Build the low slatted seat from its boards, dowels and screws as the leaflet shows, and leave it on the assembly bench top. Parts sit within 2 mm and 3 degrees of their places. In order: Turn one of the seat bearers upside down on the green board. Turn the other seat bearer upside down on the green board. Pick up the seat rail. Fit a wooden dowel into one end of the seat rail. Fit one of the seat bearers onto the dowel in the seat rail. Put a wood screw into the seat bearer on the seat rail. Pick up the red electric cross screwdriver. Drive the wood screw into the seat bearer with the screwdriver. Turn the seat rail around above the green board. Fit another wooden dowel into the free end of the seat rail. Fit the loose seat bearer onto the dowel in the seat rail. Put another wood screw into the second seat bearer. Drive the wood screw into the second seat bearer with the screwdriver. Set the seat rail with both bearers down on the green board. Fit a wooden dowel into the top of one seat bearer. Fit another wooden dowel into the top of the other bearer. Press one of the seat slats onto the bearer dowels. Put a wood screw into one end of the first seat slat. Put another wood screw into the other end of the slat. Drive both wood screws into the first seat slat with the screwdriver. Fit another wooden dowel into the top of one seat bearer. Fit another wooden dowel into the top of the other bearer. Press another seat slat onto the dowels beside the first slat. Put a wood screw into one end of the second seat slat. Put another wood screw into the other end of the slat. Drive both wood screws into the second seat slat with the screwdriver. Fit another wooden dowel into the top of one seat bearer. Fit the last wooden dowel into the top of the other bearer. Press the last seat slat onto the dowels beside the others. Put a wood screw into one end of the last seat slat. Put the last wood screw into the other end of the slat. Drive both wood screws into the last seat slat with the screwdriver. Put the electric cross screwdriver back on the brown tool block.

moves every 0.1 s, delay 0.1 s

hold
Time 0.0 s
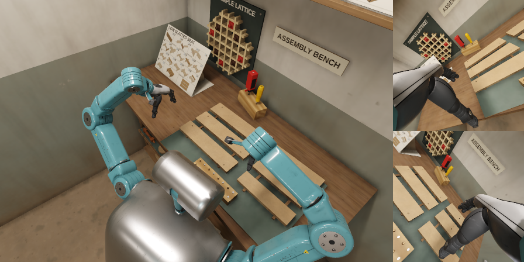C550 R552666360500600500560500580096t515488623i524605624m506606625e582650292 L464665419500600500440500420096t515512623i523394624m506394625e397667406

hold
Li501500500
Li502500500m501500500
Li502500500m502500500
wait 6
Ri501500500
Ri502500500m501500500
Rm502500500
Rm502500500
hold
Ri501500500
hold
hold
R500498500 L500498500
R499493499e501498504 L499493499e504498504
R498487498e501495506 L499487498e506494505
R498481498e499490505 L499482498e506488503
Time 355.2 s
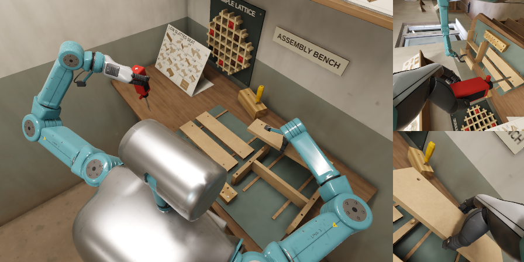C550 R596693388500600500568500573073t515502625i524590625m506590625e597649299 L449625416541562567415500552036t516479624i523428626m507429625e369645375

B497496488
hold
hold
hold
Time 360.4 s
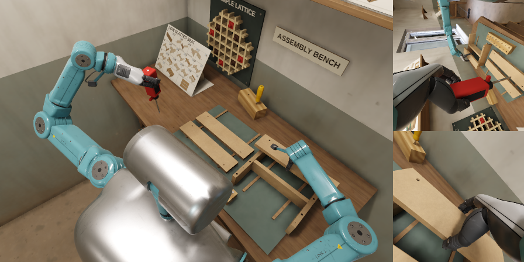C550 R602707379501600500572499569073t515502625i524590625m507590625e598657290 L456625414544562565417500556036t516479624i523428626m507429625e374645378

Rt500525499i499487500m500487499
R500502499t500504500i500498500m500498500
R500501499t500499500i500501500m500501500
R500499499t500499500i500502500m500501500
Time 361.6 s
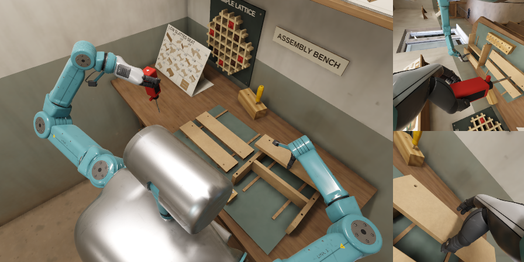C550 R602701379501600500572499569087t515496624i524598625m507598625e598653290 L456625414544562565417500556036t516479624i523428626m507429625e374645378

R496496503500498500500t500505500i500494500m500494500
R491493507500496500500t500511500i500489500m500489500
R488494511500494500500t500511500i500488500m500488500
R486498513500492500500t500511500i500488500m500488500
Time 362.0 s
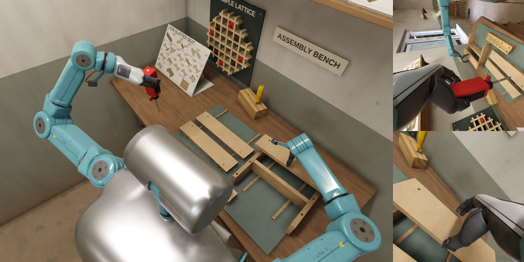C550 R600699381501600500569499572071t515504625i524590625m507590625e598653291 L456625414544562565417500556036t516479624i523428626m507429625e374645378

R485500514500492501500t500511500i500488500m500488500
R485500513500492501500t500510500i500488500m500488500
R485500513500492500500t500510500i500488500m500488500
R486500513500492500500t500509500i500495500m500495500
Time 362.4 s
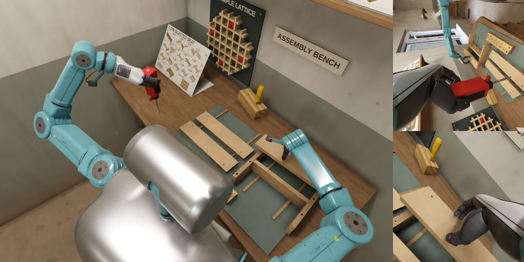C550 R594699387500600500561500580043t515516625i524574626m507575625e595653295 L456625414544562565417500556036t516479624i523428626m507429625e374645378

R485500514500492500500t500504500
R485500514500492500500t501508498i499494499m499494498
R485500514501492500500t500501500i500497500m500497500e494497509
R486500513501492500500t500506499i500497499m500497499
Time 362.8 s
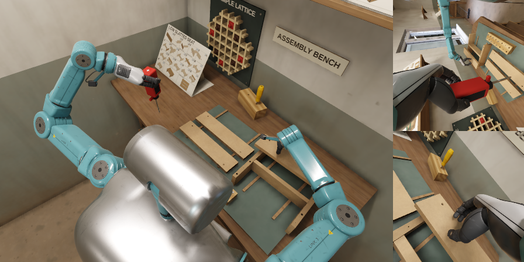C550 R587699393500600500551500586028t516525624i524568625m506568624e592653300 L456625414544562565417500556036t516479624i523428626m507429625e374645378

R485500513500492500500t501519495i499492498m500492498
R485500513500492500500t500500501i500501500m500501500
R485500514500492501500m500503501
R487500513500492500500t499490502
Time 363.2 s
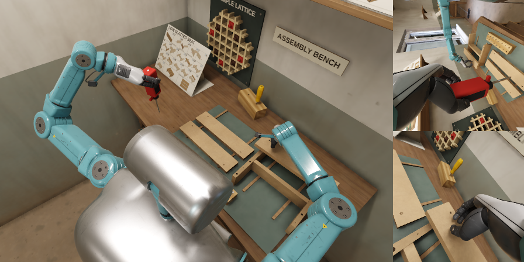C550 R581699398500600500540500591018t516532623i523565624m506565624e589653304 L456625414544562565417500556036t516479624i523428626m507429625e374645378

R491500508500495500500m500502501
hold
hold
hold
hold
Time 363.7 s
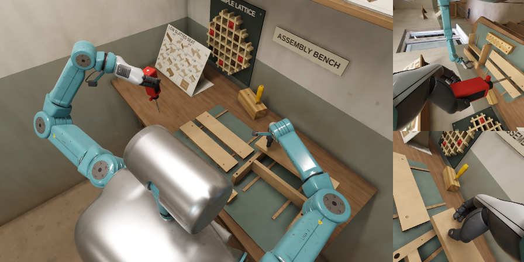C550 R578699401500600500535500594028t515525624i524568625m507568625e587653307 L456625414544562565417500556036t516479624i523428626m507429625e374645378

R500500500
R497504503500498500500
R494508506500496500500
R494511505
R497511502
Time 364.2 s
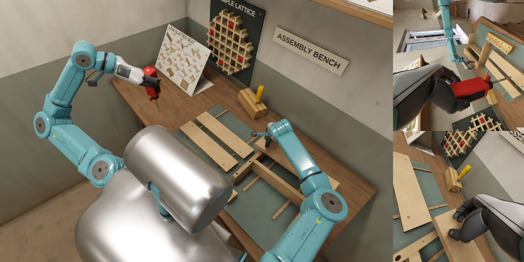C550 R576701403500600500532500595028t515525624i524568625m507568625e586654308 L456625414544562565417500556036t516479624i523428626m507429625e374645378

R500511500
R500512499
R501514499
R501517499
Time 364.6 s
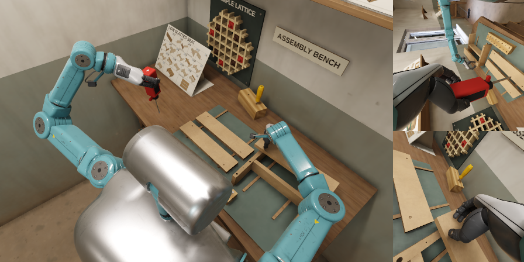C550 R576704403500600500532500595028t515525624i524568625m507568625e585656309 L456625414544562565417500556036t516479624i523428626m507429625e374645378

R501518499
R501520499
R501521499t501500501
R501520499t501501501
